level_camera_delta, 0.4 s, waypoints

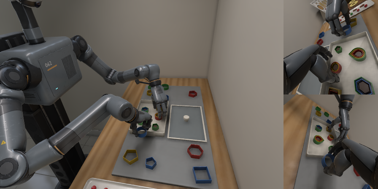R -47 530 546, 0 100 0, 67 0 74, 44, tips 17 14 123, 26 74 124, 6 75 125, -13 42 57. L 43 540 693, 0 100 0, -33 0 94, 69, tips 17 -4 124, 27 -89 125, 6 -89 124, -13 -40 63. Base. Camera 606, -5 53 85, 100 9 0

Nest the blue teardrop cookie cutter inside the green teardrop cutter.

R521500537500500500485t501513499i499494499m500494499r500500500 L511489538500475500504t500502500i500498500m500498500r500500503 B500500500
